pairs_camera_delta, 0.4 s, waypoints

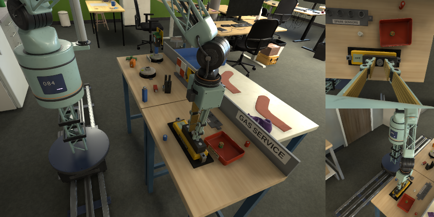R 136 93 769, -6 78 62, 29 61 -74, 34. Camera 646, 5 -78 -62

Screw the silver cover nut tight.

position x=+0 y=+0 z=+0 rotation rx=+2.0 ry=-29.4 rz=-23.6 grip=+1
